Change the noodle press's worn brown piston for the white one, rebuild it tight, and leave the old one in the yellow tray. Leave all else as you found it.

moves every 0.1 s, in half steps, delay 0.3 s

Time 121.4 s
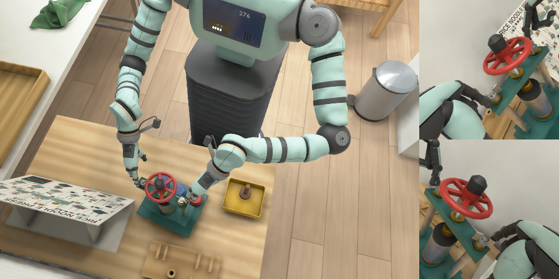C563 R454730338514599492484494401050t512499604i515585605m505537562e439718430 L496730321485599505563505577045t513501605i514425606m505463562e591695350

Ri498493501 Li499495499
Ri499493501 Li499494499
R499496504500500500500i500494501
Ri500494501 Li500494499
Li500494499
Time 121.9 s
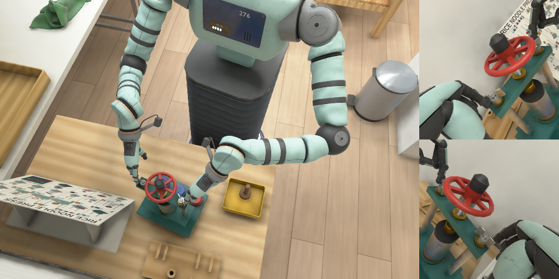C563 R454730339514599492484494402048t512499605i511582605m505537562e439719431 L496730320485599505563505577046t513502605i512423606m505463562e590694350

R501498503i501495501
Li500494499
R502498508
R504498515 Li501494498
R510498521499500497500 L496496499501500503500i501495498
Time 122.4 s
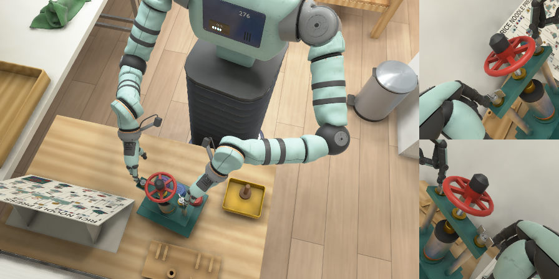C563 R454730339513599492484494402047t512498604i512579605m505537562e439719431 L496730320485599505563505577047t513502605i512421606m505463562e590694350

R517496521500500493500i501496500 L490496493502500504500
R523496516499498487500 L484496491507500507500
R525498505497498483500 L476496496511502512500
R525498495496498481500i501499501 L476498503511502515500i501498500
R522500486496498481500 L478498511512502518500
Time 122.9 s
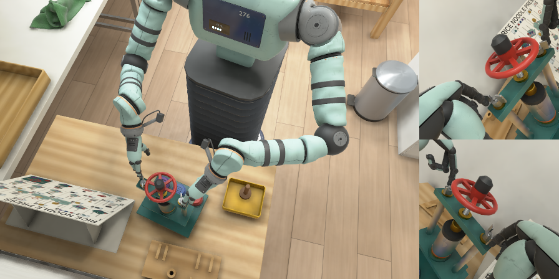C563 R456730343517598492483495402046t512498604i512578605m505537562e440721434 L494730319483598507563505578048t513502605i512418604m505463562e589694350

R515500479495500482500i502502500 L484498520511502515500
R505498475497500486500 L492500529509500511500i502501501
R497496476i501504499 L502498533504500508500
R490496476i501506499 L510498531i501505502
R482496480500500507500i500507499 L520498524496500495500i501506502
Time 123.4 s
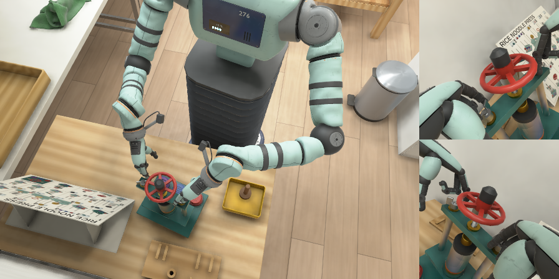C563 R462730339534593489483495402045t513498604i513575606m505537562e442722434 L488730321470594518563505577050t513502605i512415604m505463562e587696351

R476498489501500513500i499508499 L526498515491500489500i500507502
R474498499503502517500 L527498506489500485500i500508501
R474498509503502521500i498505499 L527498496488498482500i499508501
R479496517503502521500 L522498489487498484500i499507500
R486496524505502518500i498501500 L515496479489500485500i498504500
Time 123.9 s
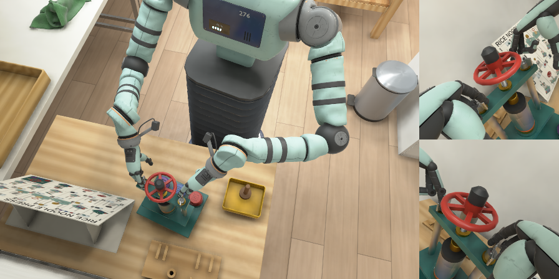C563 R458730334530595490484495401047t512499605i514580606m505537562e441719429 L492730327473595515563506577049t513501605i514416605m505463562e592698352

R495498528504502512500i498499500 L505496475492500490500
R502498528500500507500i498496501 L495498472i498499500
R511498527500500500500i498494501 L485498475502498501500i498498500
R517498524500500493500i499493501 L478498483507500507500i498496500
R523498516499500487500i500493501 L474498492511500512500i499495499
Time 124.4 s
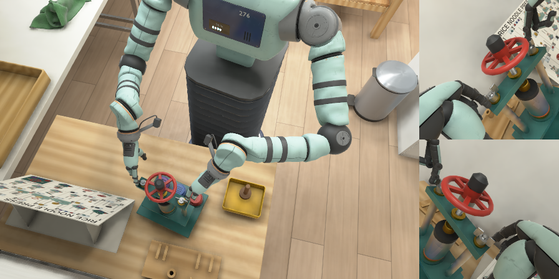C563 R454730340513599492484494401050t512499605i513586604m505537562e439719432 L496730321485599506564505577044t513502605i513426606m505463562e591694350

R527498506497498483500i501493501 L474498502511500515500i500494499
R527498496496498481500i502494501 L477498513512502518500i500494499
R522498489496498481500 L480498522512502518500i501493499
R517498482497498483500 L489498526511500512500
R509496480497498486500i502500501 L501496527507500507500i502498500
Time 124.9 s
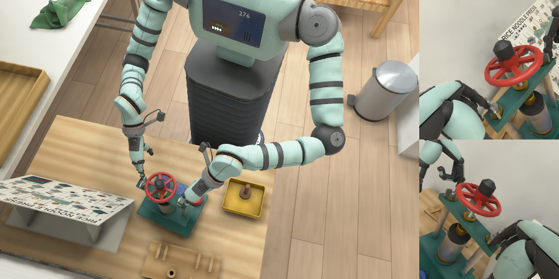C563 R459730343523597491484495402047t512499605i510580605m505537562e440722435 L490730319476596514563505577046t513502605i511423606m505463562e587695350

R500498478497500491500i502502500 L506496526i503501500
R494498481i502504500 L510498521
R492498487500500500500i502506499 L511498515497502498500i502505501
R491498489501500503500i501508499 L515496510495500497500i502506502
R490498490501500506500i500509499 L513496509495500494500i501507502
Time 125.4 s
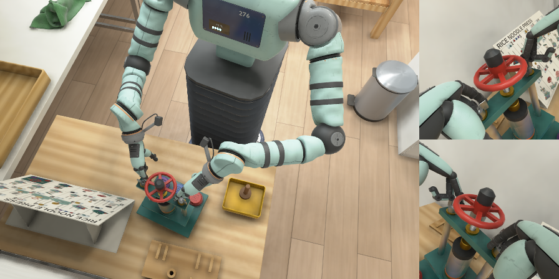C563 R462730337536593489483494402044t512498604i513573606m505537562e442721433 L488730325468593520563505578050t513501605i512415604m505463562e589698352

R489498495501500506500i499511498 L511498505495500494500i500509502
R488498497501500506500i499512498 L512498503496500495500i499510502
R488498497501502506500 L512498503496500495500i499512502
R488498499503502507500i496512497 L512498501496500495500i498513502
R488498499i495512497 L510498500496498495500i498514502
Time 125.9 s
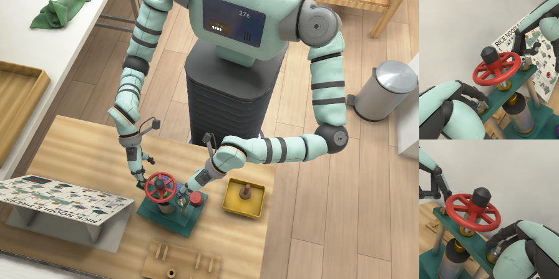C563 R460730335533594489484494401044t512499605i516574607m505537562e441720430 L491730327472594517563506577050t513501605i515414604m505463562e591698353

R489498498502502504500i494512496 L510498500496498495500i498514502
Ri494512496 Li498515502
R491498499501504503500i494512496
Ri495513496 Li497516502
Ri494513496 Li496516502
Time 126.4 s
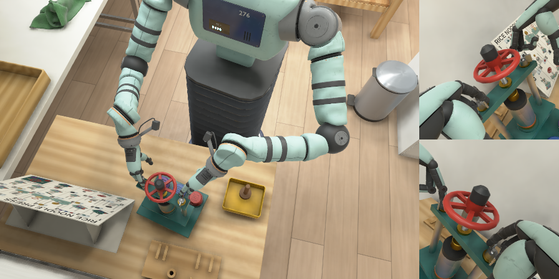C563 R459730335530595490485495401045t512499605i516577606m505537562e441719429 L493730327475596514564505577049t513501605i516416605m505463562e592697352

Ri494514496 Li496517502
Li496516501
Ri493512495 Li496516501
Li496516501
Ri492510495 Li495515500
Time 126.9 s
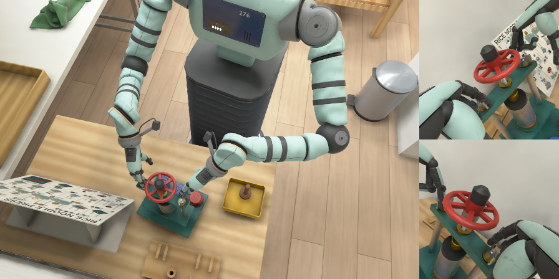C563 R459730334529595490485494401047t513499604i515580606m505537562e441719429 L493730327475596514564505577048t513501605i515419605m505463562e592697352

Ri492510496
Ri492510496
Ri492509496
hold
R493498500501504498500t500496500i492513495 L506502499502496501500t500505500i495507502
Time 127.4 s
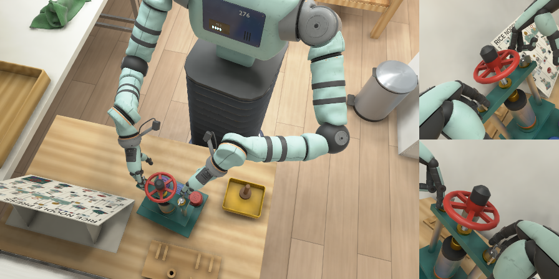C563 R459730334529595490485494401048t513499604i513581605m505537562e441719429 L493730327475596514564505576046t513502605i513422605m505463562e592697352

R497498501501504496500t500491499i492519493 L502502501504498505500t500509498i495500501
R501498503499504494500i493519492 L499502502505498506500i495499500
R503496507500504493500i495514492 L497502501507498505500i497499499
R508494513500502493500i502498501 L498498499505498503500i498499499
R507490515498500496500i504491505 L502494501502498504500t500501500i499497499
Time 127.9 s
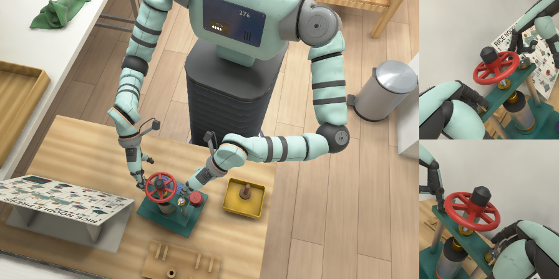C563 R459730335531594490485494401060t512492604i509593601m505537562e441719429 L492730327473595516564506576054t513508604i511419606m505463562e592697352

R503486514i504491506 L508488503503498502500i500494498
R498480513i503492504 L511478502502500501500i500493498
R490470515 L517468500i501493498
R486464517i501498501 L529462500497500498500i501493498
R481466531501498506500e485496507 L545462504493504493500i502496499
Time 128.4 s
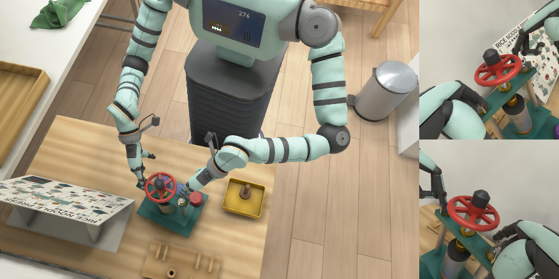C563 R460728337535593489484494401061t512490603i512591603m505537562e440720432 L492727327469593519563505577058t513511603i510416605m505463562e593697352

R477474552501494513500 L570472511488508489500i502499500
R474480567500492517500 L582480518485510487500
R471484575499492519500 L580484521485510487500
R472488573499492519500 L567488519486510488500
R475490565500492517500 L550490512490508490500
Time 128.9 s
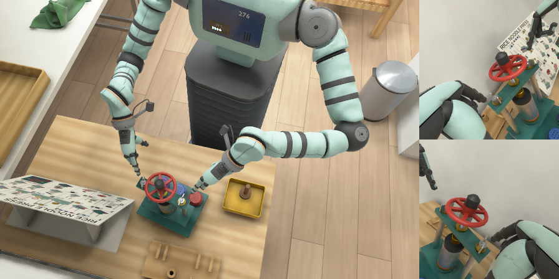C563 R455721346529595490487493401061t512490603i513589604m505537562e436719435 L505720328475596513567507574061t513511603i512410603m505463562e602692352

R478490550501492513500 L532494507495504494500
R482494536502494508500 L512496503497502498500
R491496523501498506500
R497496512
hold
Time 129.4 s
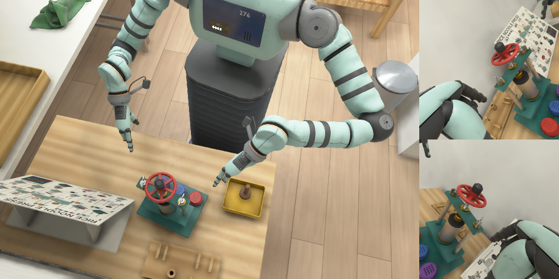C563 R447718363515598490495491401060t512490603i513589604m505537562e427719450 L519718331484599504572509569061t513511603i512410604m505463562e617685355

hold
R502498501
hold
hold
hold
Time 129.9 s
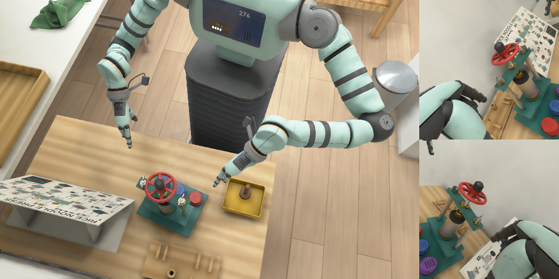C563 R446718365514599491495491401060t512490603i513589604m505537562e427719451 L519718331484599504572509569061t513511603i512410604m505463562e617685355

hold
hold
hold
hold
hold
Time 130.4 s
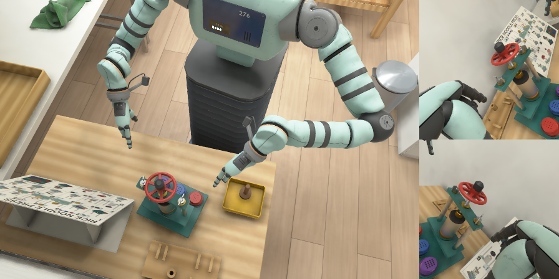C563 R446718364514599491495491400060t512490603i513589604m505537562e427719451 L519718331484599504572509569061t513511603i512410604m505463562e617685355

done
